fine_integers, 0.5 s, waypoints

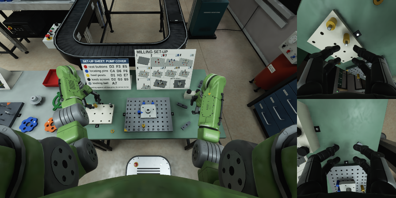R 437 -295 121, 0 0 -100, -100 4 0, 34, tips 18 -25 147, 18 25 147, -18 25 146, -18 -26 146. L 485 365 87, -23 -28 -93, 77 -64 0, 31, tips 18 24 147, 18 -24 147, -18 -23 147, -18 23 147. Base. Head 0 60. Camera 101 2 817, 50 0 -87, 0 -100 0
43698,-29548,12115,-21797,22620,-11,3427,1831,-2529,14674,1842,2499,14656,-1842,2533,14644,-1842,-2560,14624,48539,36488,8729,26652,12544,-4992,3138,1825,2363,14678,1842,-2375,14692,-1842,-2292,14695,-1842,2326,14653,0,0,0,-10,10463

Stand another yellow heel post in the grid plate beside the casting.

43639,-29600,12118,-21800,22618,0,3408,1808,-2599,14661,1842,2473,14649,-1842,2583,14624,-1842,-2589,14600,48584,36668,5531,26740,12600,-4760,3149,1825,2356,14729,1842,-2457,14666,-1842,-2305,14694,-1842,2301,14706,-6,5,-1,-9,10446
